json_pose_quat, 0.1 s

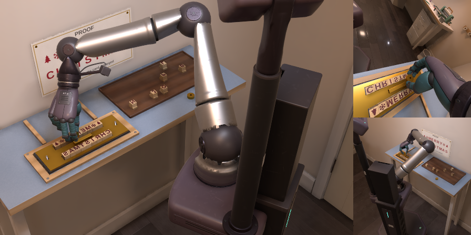R 469 101 75, -1 0 -100, -31 95 0, 17, tips 15 29 124, 24 62 126, 7 61 125, -10 42 56, -22 42 51. Base. Camera -205 874 1013, 31 -68 -66, -90 -43 2
{"arm": {"position": [0.469, 0.101, 0.075], "rotation": [0.006, 0.157, -0.988, 0.000], "gripper": 0.017, "thumb": [0.015, 0.029, 0.124], "index": [0.024, 0.062, 0.126], "middle": [0.007, 0.061, 0.125], "ring": [-0.010, 0.042, 0.056], "little": [-0.022, 0.042, 0.051]}, "base": [0.000, 0.000, 0.000]}

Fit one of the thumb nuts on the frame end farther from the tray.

{"arm": {"position": [0.506, 0.157, 0.074], "rotation": [0.000, 0.077, -0.997, -0.001], "gripper": 0.002, "thumb": [0.017, 0.047, 0.119], "index": [0.022, 0.052, 0.123], "middle": [0.006, 0.053, 0.122], "ring": [-0.010, 0.043, 0.056]}}
